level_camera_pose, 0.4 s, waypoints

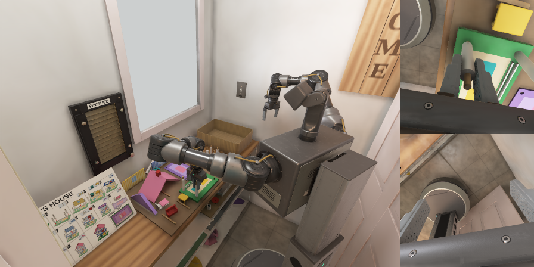R 510 583 1312, 0 100 0, 87 0 49, 110. L -29 811 840, 0 100 0, -81 0 59, 17. Base. Camera 924, -1 48 88, 100 1 0
R628646578500600500587500549110 L493703460500600500419500559017 B500500500

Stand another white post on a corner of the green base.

L493705460500600500419500559009
